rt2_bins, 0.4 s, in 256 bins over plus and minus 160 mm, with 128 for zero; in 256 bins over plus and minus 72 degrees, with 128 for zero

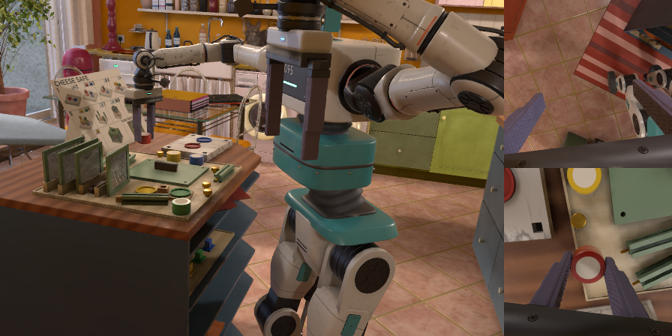R 414 -550 935, 1 0 -100, 81 59 1, 46. L 310 370 1170, 0 0 -100, 0 -100 0, 128. Base. Camera 618 1008 1356, -34 -88 -32, -94 34 5

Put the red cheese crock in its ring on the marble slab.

0 53 122 130 128 129 112 182 128 128 128 128 128 128 0 128 128 128
